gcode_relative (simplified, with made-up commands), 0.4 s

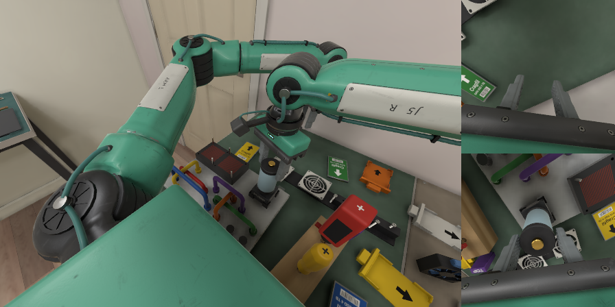R 380 166 153, 0 0 -100, 30 95 0, 55. L 685 211 111, 0 0 -100, 62 78 0, 43. Base. Camera 115 57 474, 51 48 -72, 68 -73 0

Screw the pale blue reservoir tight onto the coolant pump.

T1 G91 G1 X0.0 Y0.0 Z0.0 A0.2 B-0.1 C9.8 S48.6
